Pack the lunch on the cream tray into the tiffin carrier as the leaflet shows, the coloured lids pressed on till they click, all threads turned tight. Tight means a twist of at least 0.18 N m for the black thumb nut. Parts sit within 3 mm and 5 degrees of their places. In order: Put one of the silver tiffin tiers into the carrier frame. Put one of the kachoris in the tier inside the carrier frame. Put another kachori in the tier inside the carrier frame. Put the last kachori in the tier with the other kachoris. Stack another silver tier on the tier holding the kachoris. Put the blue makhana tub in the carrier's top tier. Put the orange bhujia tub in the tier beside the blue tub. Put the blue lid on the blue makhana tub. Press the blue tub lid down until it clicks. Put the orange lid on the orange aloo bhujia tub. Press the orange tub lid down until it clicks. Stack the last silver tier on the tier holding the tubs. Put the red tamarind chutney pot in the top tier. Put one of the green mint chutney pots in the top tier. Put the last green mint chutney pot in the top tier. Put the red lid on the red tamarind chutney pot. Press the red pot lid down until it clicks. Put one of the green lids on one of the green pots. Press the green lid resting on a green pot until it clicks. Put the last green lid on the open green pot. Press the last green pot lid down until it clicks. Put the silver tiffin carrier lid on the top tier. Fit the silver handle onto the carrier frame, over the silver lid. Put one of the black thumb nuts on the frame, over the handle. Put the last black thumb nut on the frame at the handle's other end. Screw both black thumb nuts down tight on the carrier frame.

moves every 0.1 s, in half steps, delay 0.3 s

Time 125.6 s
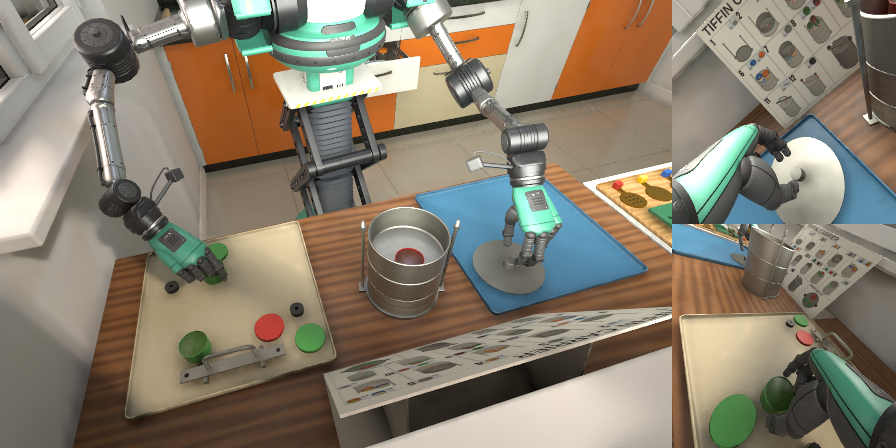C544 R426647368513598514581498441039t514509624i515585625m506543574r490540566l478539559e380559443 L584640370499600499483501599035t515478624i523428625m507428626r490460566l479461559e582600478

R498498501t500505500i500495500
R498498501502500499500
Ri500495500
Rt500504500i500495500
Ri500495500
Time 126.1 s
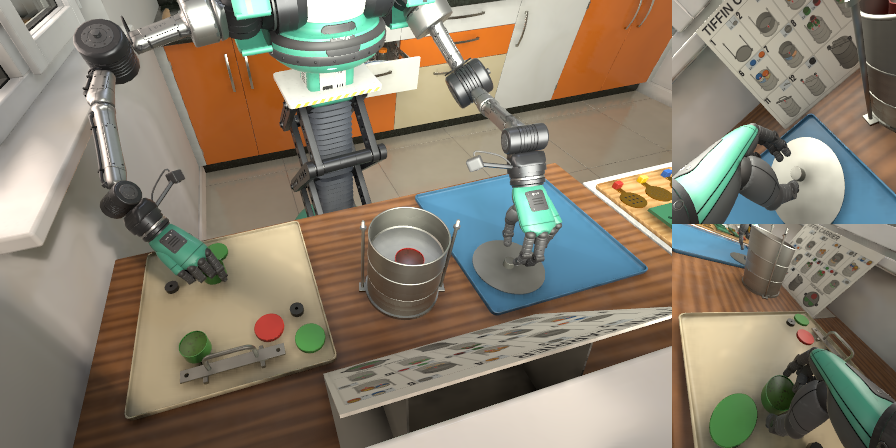C544 R426647369513598515581498441035t514513624i515581625m506543574r490540566l478539559e380559443 L584640370499600499483501599035t515478624i523428625m507428626r490460566l479461559e582600478

Rt501503500i500495500
Rt501502500i501497500m500500499
Rt501503500i501497500m501500497r500500498l501501498
Rt500505499i500495499r500500497
Rm500500497l501500497
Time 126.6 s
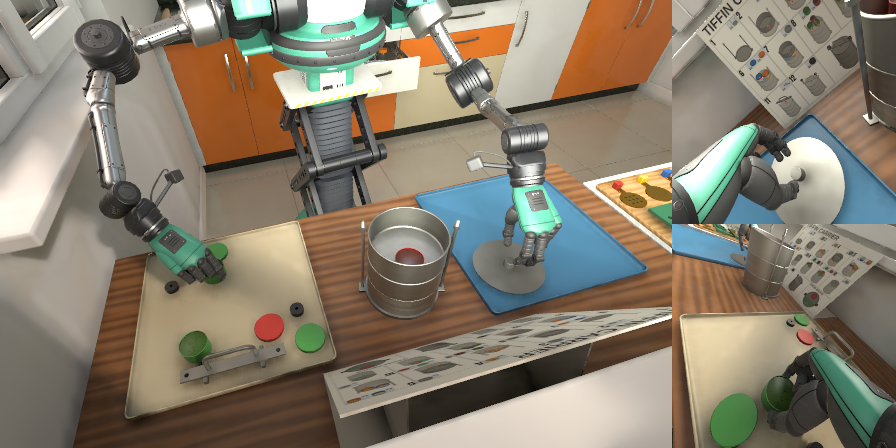C544 R426647369514598515581498441031t515514625i515578625m506543574r490540566l478539559e380560443 L584640370499600499483501599035t515478624i523428625m507428626r490460566l479461559e582600478

Rm500500497r500500497l500500498
hold
R501498502
R501494502
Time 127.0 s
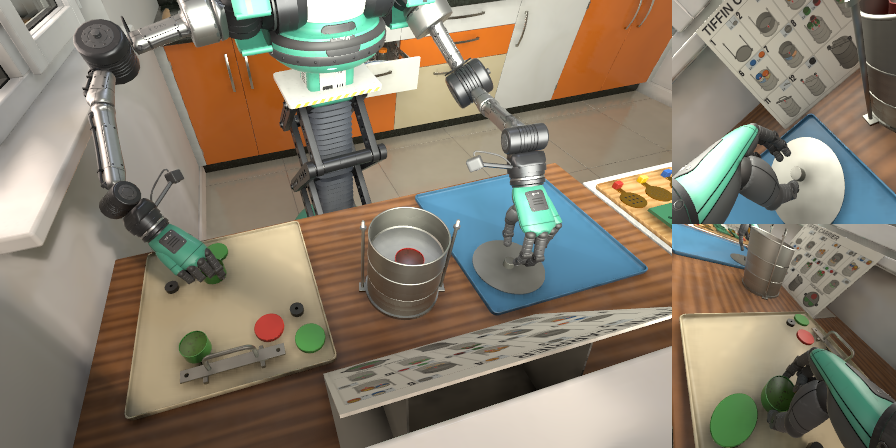C544 R426647369514598515581498441030t515515624i514577625m506543570r490540562l479540556e380560443 L584640370499600499483501599035t515478624i523428625m507428626r490460566l479461559e582600478

R500476500i501496500m500501499r500501499l500501499
R504456499
R524434498500504500500
R544420497500508500500
R564414497500510500500
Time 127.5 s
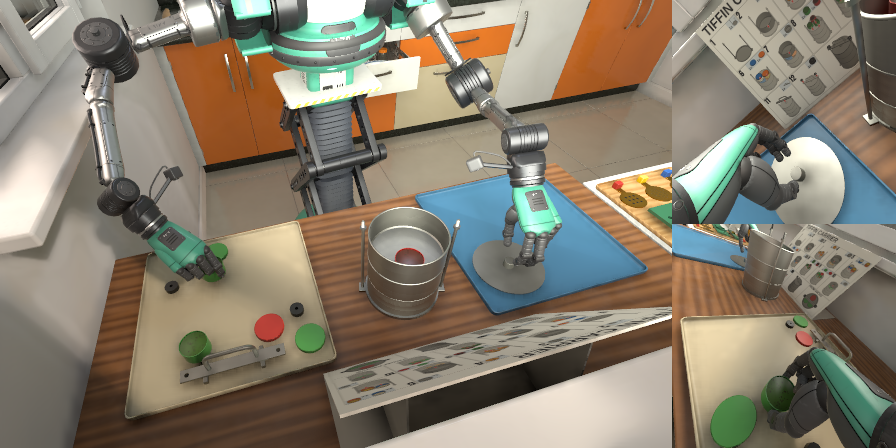C544 R426643369514598515580498441031t515515624i515577625m506544568r490541561l478540555e379558444 L584640370499600499483501599035t515478624i523428625m507428626r490460566l479461559e582600478

R576418495500510500500
R585424493500510500500
R587430493500510500500
R590434493500508500500
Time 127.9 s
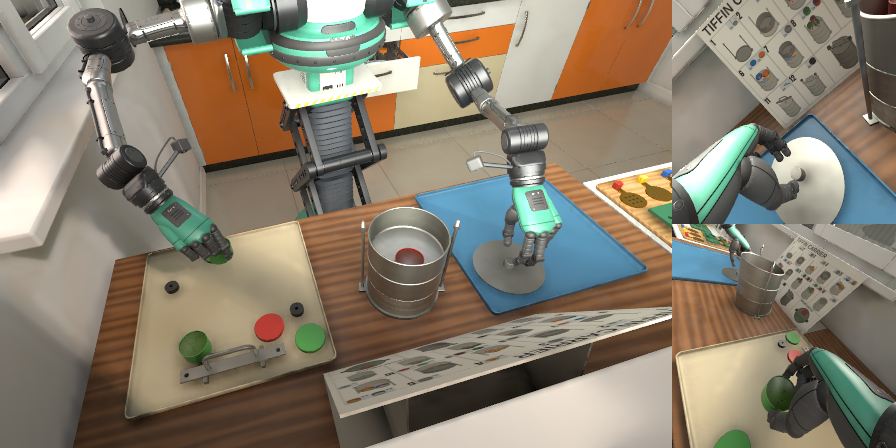C544 R438626368514598514577498436031t515515624i515577625m506544568r490541561l478541555e377555447 L584640370499600499483501599035t515478624i523428625m507428626r490460566l479461559e582600478

R593438494500508500500e521496462
R596442494500510500500
R599442494500510500500
R601450495500510500500
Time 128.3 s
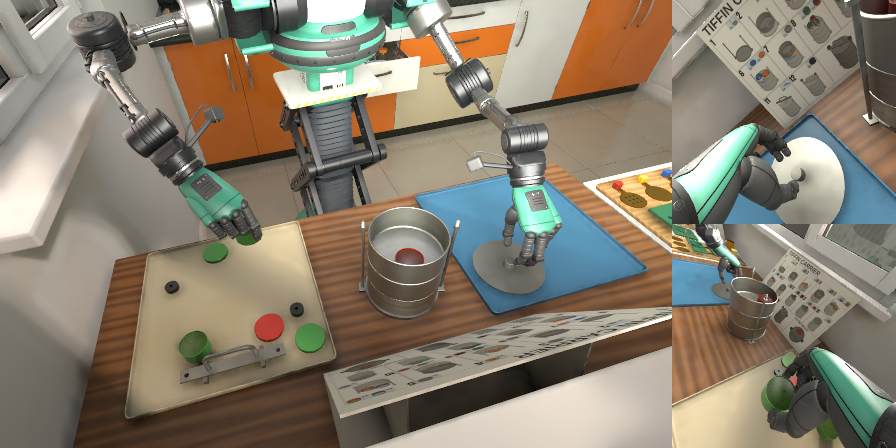C544 R457612366515598513572498431031t515515624i515577625m506544568r490541561l478541555e381555441 L584640370499600499483501599035t515478624i523428625m507428626r490460566l479461559e582600478

R603454493500510500500
R603458493499510498500
R606464494500510500500
R609470494500510500500e573490441
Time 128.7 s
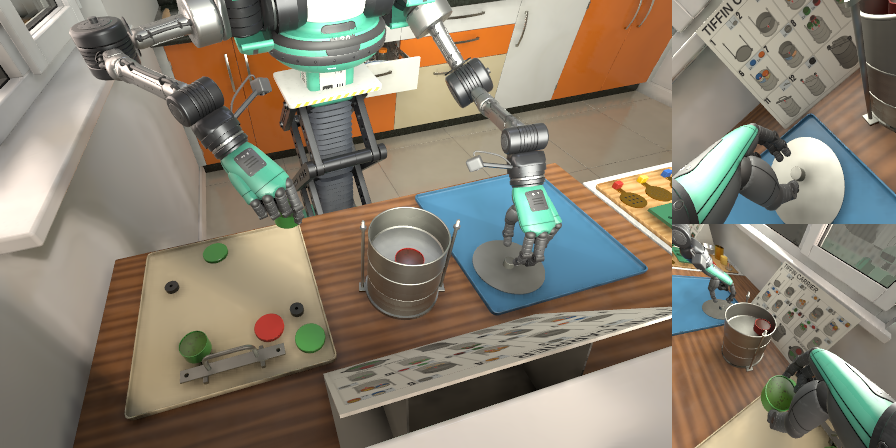C544 R479601365516598512567498426031t515515624i515577625m506544568r490541561l478541555e389554430 L584640370499600499483501599035t515478624i523428625m507428626r490460566l479461559e582600478

R609478494500510500500e578488444
R610488493499510498500e580492450
R610498493499512498500
R606512494499512498500
